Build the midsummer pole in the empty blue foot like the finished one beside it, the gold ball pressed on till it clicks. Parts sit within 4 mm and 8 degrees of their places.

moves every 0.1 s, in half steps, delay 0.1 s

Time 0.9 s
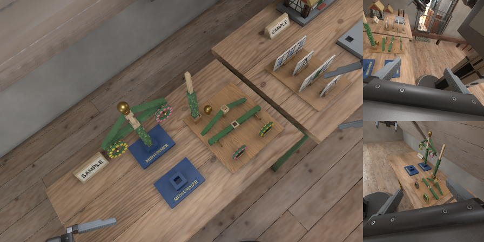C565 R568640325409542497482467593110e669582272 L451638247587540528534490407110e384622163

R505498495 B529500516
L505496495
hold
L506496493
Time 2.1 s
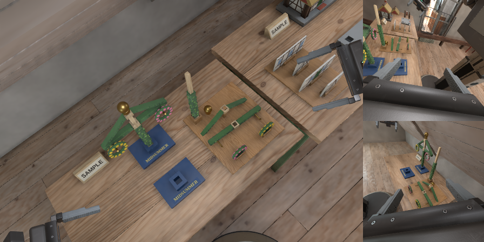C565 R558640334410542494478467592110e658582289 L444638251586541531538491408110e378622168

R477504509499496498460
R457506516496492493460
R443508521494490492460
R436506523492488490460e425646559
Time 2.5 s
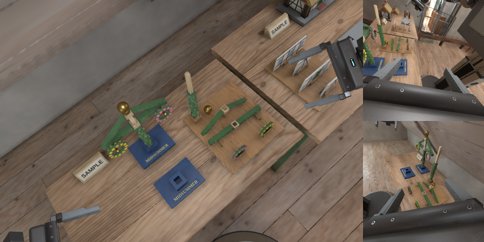C565 R553641336411545490475469592097e657593291 L444638251586541531538491408110e378622168

R429508521493486488460e400608576
R416508522491484485464e383566588
R407510526491482485500e379516593
R401510531490482483500e378478591
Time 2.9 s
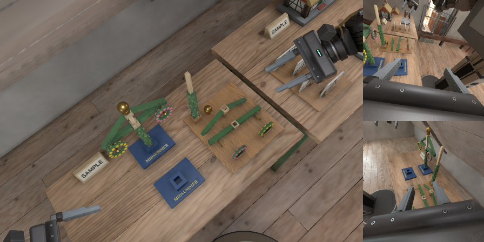C565 R538642341416550479464477590040e639617305 L444638252586541531538491408110e378622168

R403508533490482483500e376456584
R405508534491482485500e374442573
R403508531491482485500e364432565
R403508531492484483500e352422553
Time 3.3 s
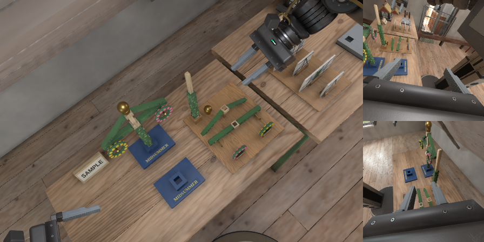C565 R518645348425556464450488586040e613610323 L444638252586541531538491408110e378622168

R406510530492484483500e335416539
R411514525493486486500e335422522
R424518516497490489500e358448505
R444522502498494493500e410478496
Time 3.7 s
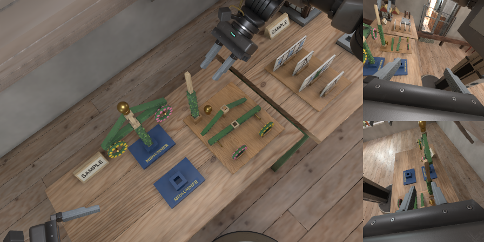C565 R499647353436560453440498580040e581594331 L444638252586541531538491408110e378622168

R465524493e464500497
R485516494
R497508497500500500500
hold
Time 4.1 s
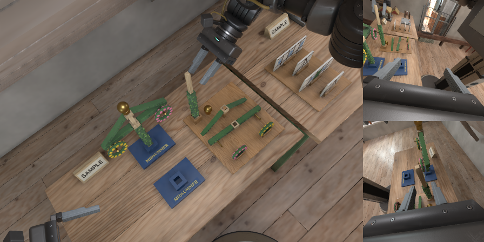C565 R493650352438561451438500579040e569591331 L444638252586541531538491408110e378622168

hold
hold
hold
hold
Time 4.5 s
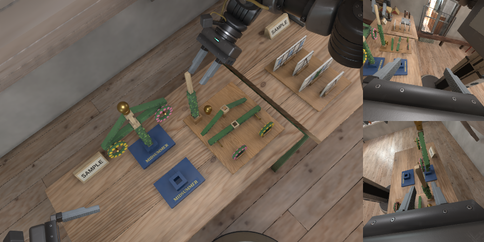C565 R493650352438561451438500579040e569592331 L444638252586540531538491408110e378622168

hold
hold
Re516492502
Re526484503
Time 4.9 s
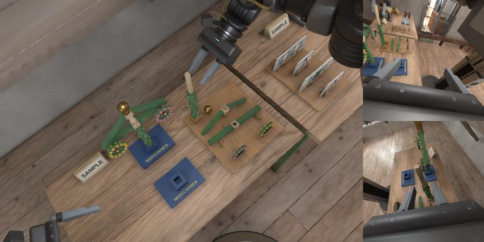C565 R493650352438561451438500579040e569592331 L444638252586540531538491408110e378622168

Re528480503
Re525478500
hold
Re516480500
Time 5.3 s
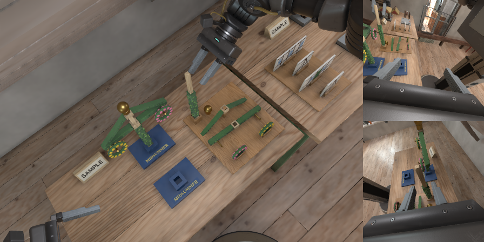C565 R493650352438561451438500578040e574588331 L444638252586541531538491408110e378622168

Re515478500
hold
Re508482502
hold
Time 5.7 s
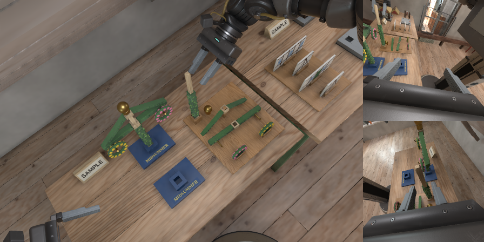C565 R493650352438561451438500579040e576584331 L444638252586541531538491408110e378622168

R500498500
hold
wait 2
R491510494
R481520487
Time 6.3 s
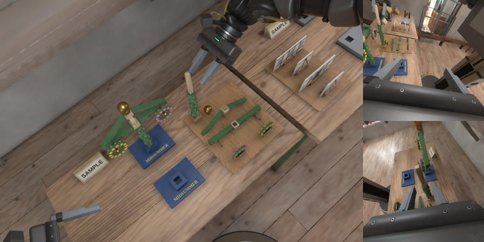C565 R493650352438561451438500579040e576583331 L444638252586540531538491408110e378622168

R472526481
R472526481502498500500
R475526483
R479522484
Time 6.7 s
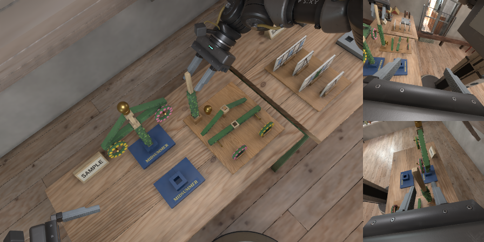C565 R488655349438562451438500578040e573585331 L444638252586540531538491408110e378622168

R488512491
hold
hold
hold
R500500500
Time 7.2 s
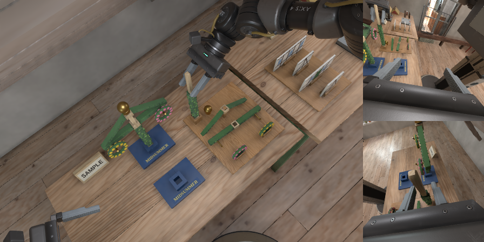C565 R485658347438562451437499578040e572587331 L444638252586540531538491408110e378622168

R500500500500500500460
hold
hold
hold
hold
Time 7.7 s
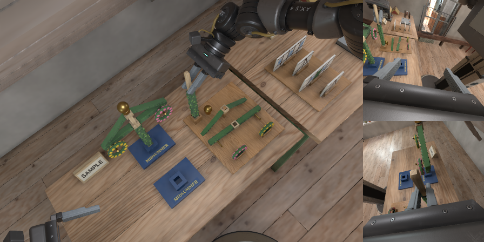C565 R485658347438562451437500578012e572587331 L444638252586540531538491408110e378622168

hold
R500496500
R500476500
R499452498
R496434484
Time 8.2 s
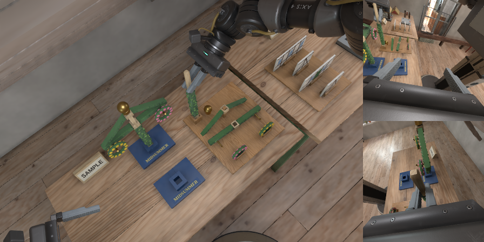C565 R485655347439562451438500578011e572586331 L444638252586540531538491408110e378622168

R492432465
R485452436
R477478410
R473494396
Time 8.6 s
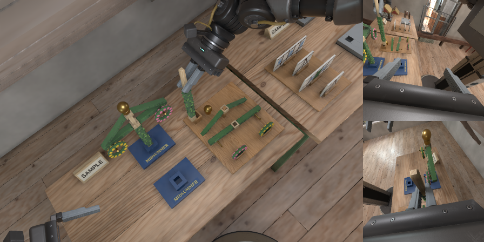C565 R483644338438562451438499578011e577578330 L444638252586540531538491408110e378622168

R473498394
R473498394
R473498394
R473496394498500500500
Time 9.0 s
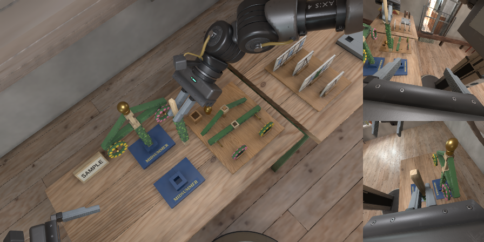C565 R477644317438562451438499578011e580578330 L444638252586540531538491408110e378622168

R473498394e478496498
R474500400
R477506412
R484516440
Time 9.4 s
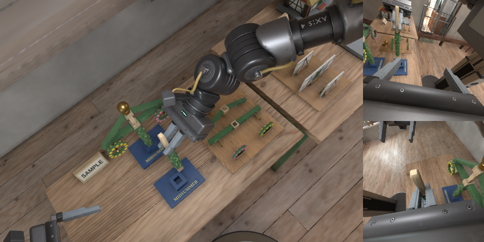C565 R472644296439562451438500578011e576577330 L444638252586540531538491408110e378622168

R493526469
R500520492
hold
hold
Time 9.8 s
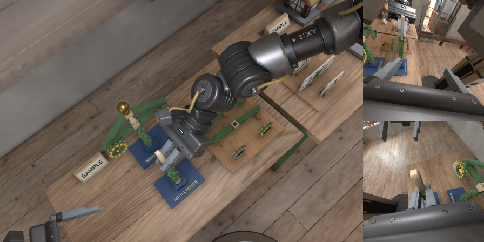C565 R470648290439562451438500578011e572580330 L444638252586541531538491408110e378622168

R500500500
hold
hold
hold
R500506500
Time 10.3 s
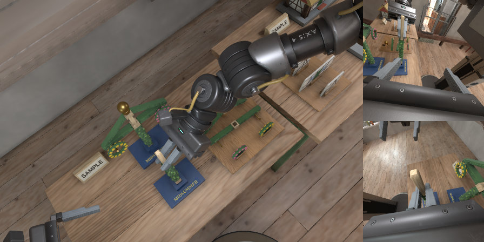C565 R470648290439562451438500578011e572581330 L444638252586540531538491408110e378622168

R500514500
R500520500
R501522502
R502526500
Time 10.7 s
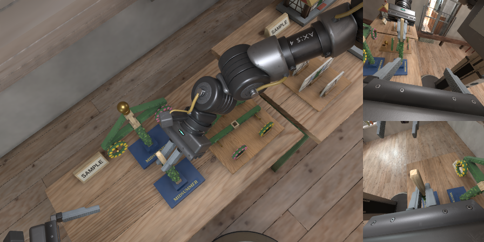C565 R470651290439562451438500578011e572582331 L444638252586540531538491408110e378622168

R502528500
R500530500
R500528500
R500518498
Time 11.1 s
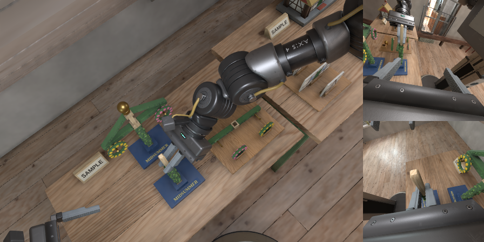C565 R470657291439562451438500578011e571586331 L444638252586541531538491408110e378622168

hold
hold
hold
R500502500500500500500
R500502500500498500525
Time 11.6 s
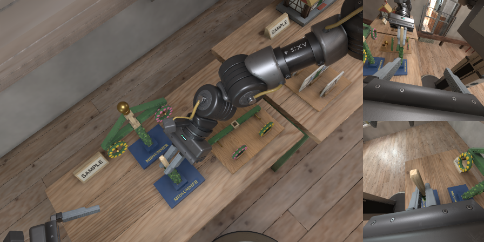C565 R470658290438562451438500578011e571588331 L444638252586540531538491408110e378622168

hold
R500502500500500500500
hold
hold
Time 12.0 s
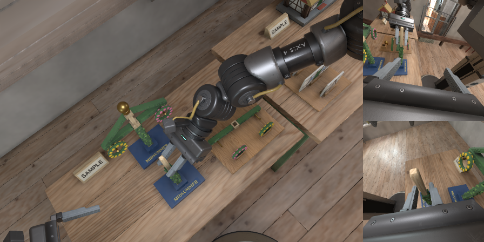C565 R470658290439562451437500578035e571588331 L444638252586540531538491408110e378622168

hold
R509490506
R522476518
R541472535
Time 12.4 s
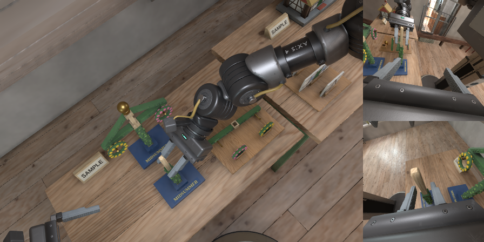C565 R471657291439562451437500578036e571587331 L444638252586540531538491408110e378622168

R558478550e562472501
R568500558500502500500
R571528563500502498500
R571552563500502498500
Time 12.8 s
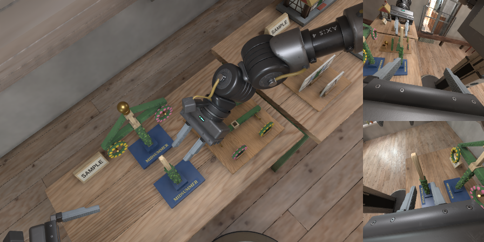C565 R483655301438562452438499578036e583583331 L444638252586540531538491408110e378622168

R568560565500502498500
R568560567500504498500
R568558565502504499500
R570560565502504499500
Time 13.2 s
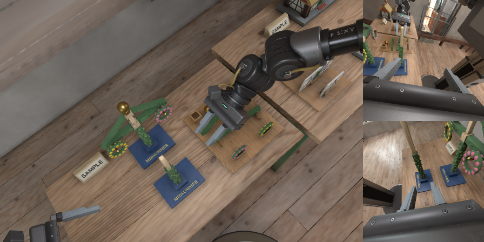C565 R497666314438563453440500580036e593588330 L444638252586540531538491408110e378622168

R570560565
R570558565501502496500
R570558565501504496500
R569558563
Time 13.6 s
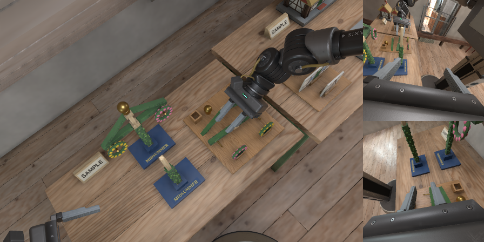C565 R511678327438564454441500581036e599593329 L444638252586541531538491408110e378622168

R569560563502504499500
R565560562
R559562558502504499500
R537558540500502498500
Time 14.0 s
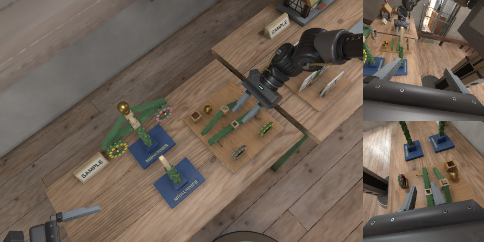C565 R525690340437565456443500582036e601599328 L444638252586541531538491408110e378622168

R511550515
R492534498
R493516496
hold
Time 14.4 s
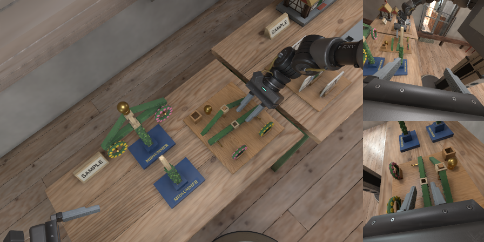C565 R527699343438565457443500582036e598607328 L444638252586541531538491408110e378622168

hold
R491510494
R483520487500500498500
R474528481
R473526483
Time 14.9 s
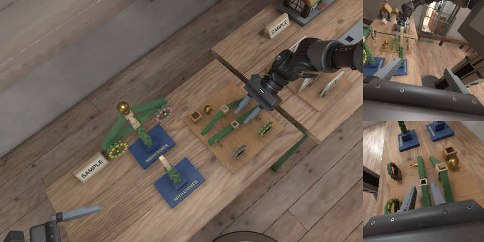C565 R525701342438566457443500582036e596608328 L444638252586541531538491408110e378622168

R475524483502500500500
R481520487
R490512491
hold
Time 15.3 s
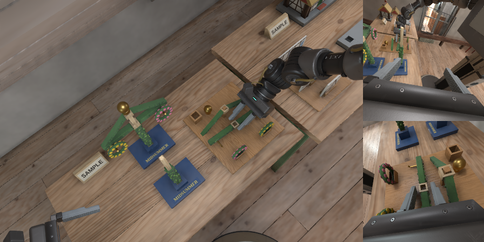C565 R520706339438566458443500582036e593612327 L444638252586541531538491408110e378622168

R500500500
R500500500
hold
R500500500500500500464
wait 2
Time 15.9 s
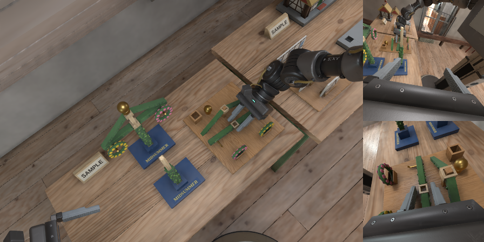C565 R520707338438566458443500582029e592612327 L444638252586540531538491408110e378622168

hold
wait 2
R500486498
R499462496
R492436483
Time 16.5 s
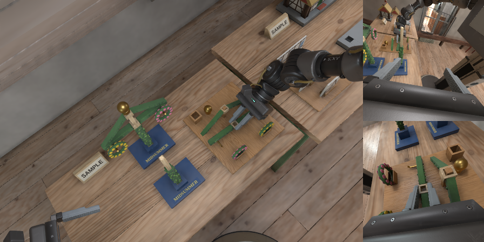C565 R520706338438566458443500582021e593612327 L444638252586540531538491408110e378622168

R483420461
R474416440500498500500
R469416428498496500500
R467420426498496500500
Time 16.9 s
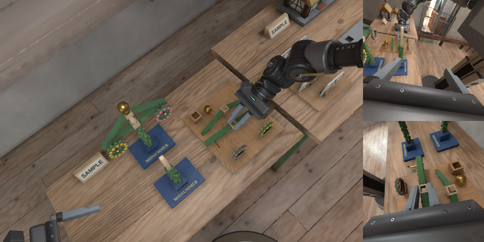C565 R517692332438566458443499582021e599601328 L444638252586540531538491408110e378622168

R466420423
R466420423500498500500
R466420423500496502500
R465420425
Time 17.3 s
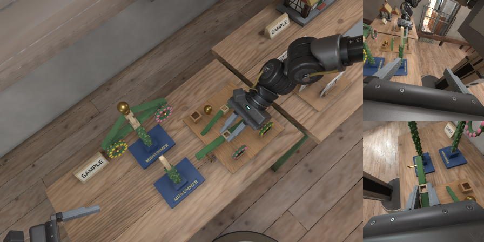C565 R510676316439567457442500581021e603592328 L444638252586540531538491408110e378622168

R463420427498496500500
R460420430498496500500
R455418433
R448418437
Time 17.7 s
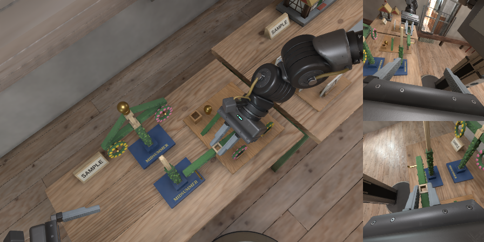C565 R503660302440566455440500580021e602585328 L444638252586540531538491408110e378622168

R442416444500496500500
R434420461e439450505
R423424478e431452503
R413430494500498502500e424456499
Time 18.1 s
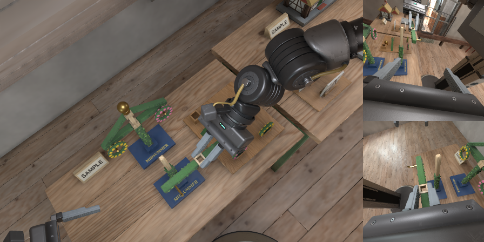C565 R491643291441566454438500579021e592577329 L444638252586541531538491408110e378622168

R414440507e423462495
R425460512500498502500
R452494509
R476512504
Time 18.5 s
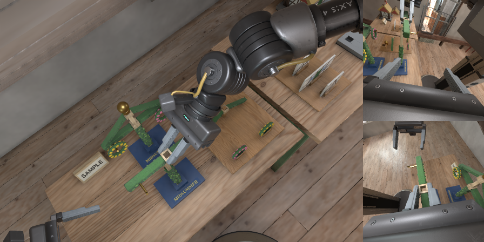C565 R474631291441566453437500578021e578569329 L444638252586540531538491408110e378622168

hold
R500502502
hold
hold
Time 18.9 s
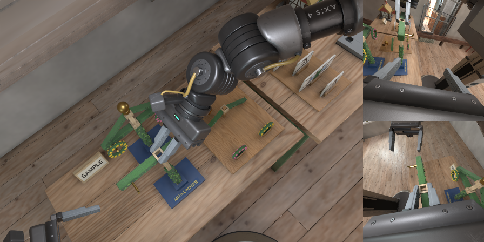C565 R471633292441566453437500578021e574570329 L444638252586541531538491408110e378622168

R500500500
hold
R502502500
R502508500
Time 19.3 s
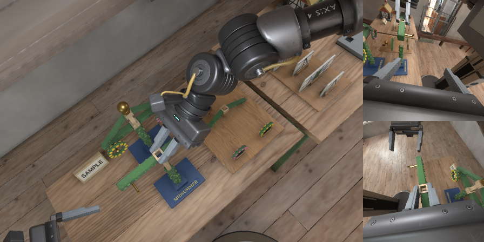C565 R471633291441566453437500578021e574570329 L444638252586540531538491408110e378622168

R502516499500500498500
R502526500
R502536500
R502556500
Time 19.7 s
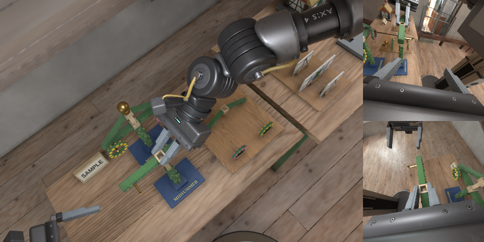C565 R472637291442566453437500578021e574572329 L444638252586540531538491408110e378622168

R500572498
R500582500
R500580500
R502564500
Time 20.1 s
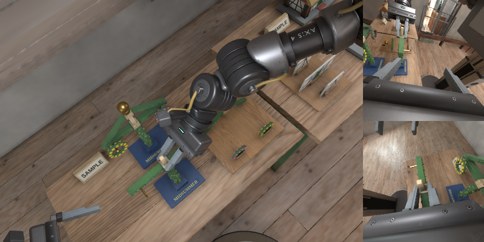C565 R472651292442566453437500578021e572581330 L444638252586541531538491408110e378622168

R500544498e490524499
R500520500
hold
hold
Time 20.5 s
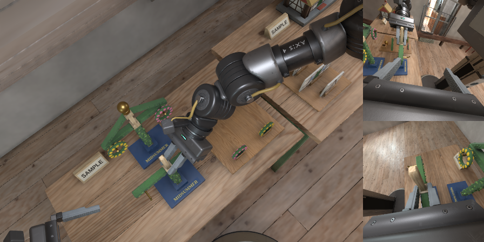C565 R472659291442566453437500578021e570587331 L444638252586541531538491408110e378622168

hold
hold
R500502500500500500519
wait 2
R500498500
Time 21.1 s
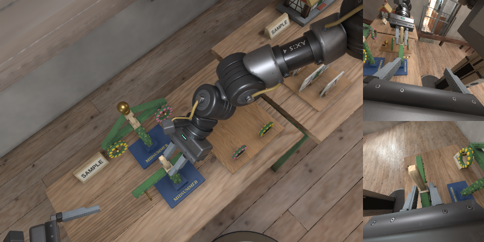C565 R472659291442566453437500578035e570587331 L444638252586540531538491408110e378622168

R507490506
R521474516
R539464533
R557460545
